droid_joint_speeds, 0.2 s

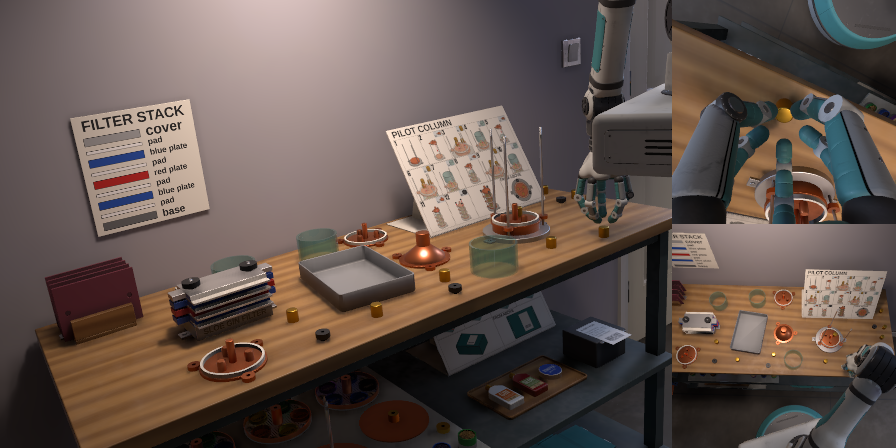R joints 53 52 107 0 21 -95, 350 -386 53, 0 0 -100, 74 67 0, 32, tips 0 -24 146, 23 -7 147, 15 20 147, -14 19 146, -23 -8 147. Torso joints 837. Base. Camera -131 1045 515, 65 -71 -28, -76 -64 -12

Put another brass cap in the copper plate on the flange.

[0.00, 0.26, -0.13, 0.00, -0.12, 0.01, 0.80, 0.000, 0.000, 0.000, 0.000, 0.000, 0.000, 0.000, 0.000, 0.000, 0.000, 0.000, 0.000, 0.000, 0.000, 0.000, 0.000, 0.000, 0.000, 0.00]
